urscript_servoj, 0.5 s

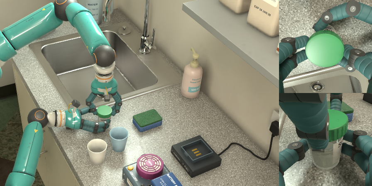R joints 71 3 -62 104 -21 -74 150, 474 239 941, 83 52 -21, 54 -84 1, 38, tips 0 -29 145, 12 27 146, -12 27 146. L joints -47 141 79 99 -67 83 -108, 475 240 979, 0 0 -100, -91 -41 0, 45, tips 0 32 145, 12 -30 146, -12 -31 146. Torso joints 412. Camera 859 -858 2015, -18 75 -63, 96 27 5
servoj([1.2479, 0.0529, -1.0868, 1.8205, -0.3641, -1.2906, 2.6171]) # right
rq_move(178) # right
set_thumb([0.000, -0.029, 0.145]) # right
set_index([0.012, 0.027, 0.146]) # right
set_middle([-0.012, 0.027, 0.146]) # right
servoj([-0.8166, 2.4535, 1.3737, 1.7316, -1.1732, 1.4409, -1.8764]) # left
rq_move(163) # left
set_thumb([0.000, 0.032, 0.145]) # left
set_index([0.012, -0.030, 0.146]) # left
set_middle([-0.012, -0.031, 0.146]) # left
set_torso([0.412])

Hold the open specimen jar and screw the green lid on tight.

servoj([1.2461, 0.0563, -1.0853, 1.8212, -0.3624, -1.2857, 2.6186]) # right
rq_move(208) # right
set_thumb([0.000, -0.005, 0.137]) # right
set_index([0.012, 0.010, 0.141]) # right
set_middle([-0.012, 0.010, 0.142]) # right
servoj([-0.8488, 2.4477, 1.4153, 1.7354, -1.1910, 1.4557, -2.1536]) # left
rq_move(194) # left
set_thumb([0.000, 0.007, 0.137]) # left
set_index([0.012, -0.012, 0.141]) # left
set_middle([-0.012, -0.013, 0.141]) # left
